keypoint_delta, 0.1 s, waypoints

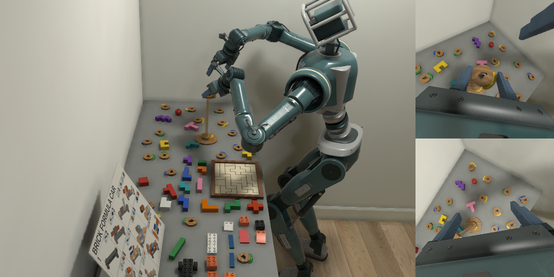R 76 838 2077, -35 87 36, 72 0 69, 110. L 39 898 1947, -47 67 57, 77 0 64, 54. Base. Camera 1135, 2 50 87, 100 -3 0

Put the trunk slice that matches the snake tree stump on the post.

R500500501 L495510505495500496505500504 B500500500
